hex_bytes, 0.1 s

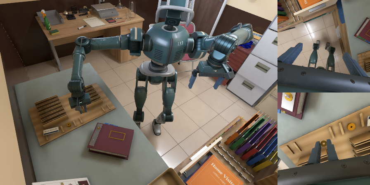R -276 783 562, 0 100 0, -90 0 -43, 17. L 333 469 507, 0 100 0, -100 0 -4, 110. Base. Camera 889, 6 73 69, 100 -8 0

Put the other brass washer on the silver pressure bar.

9607F77DF800800800E0D800800800800800800000800800800
